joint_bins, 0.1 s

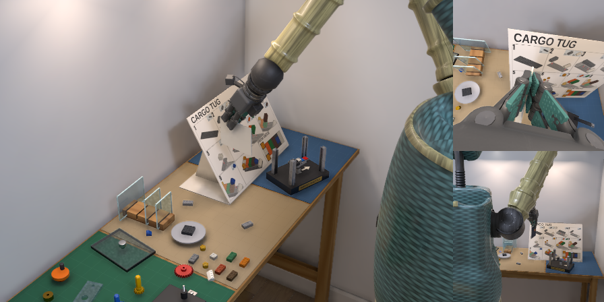R joints 147 21 9 121 65 25 -69, 758 -292 275, 57 -12 -81, -22 -98 0, 3. Torso joints 704. Base. Camera -68 1049 1116, 45 -73 -52, -85 -53 0

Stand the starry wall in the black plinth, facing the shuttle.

127 129 128 128 131 137 137 0 128 128 128 128
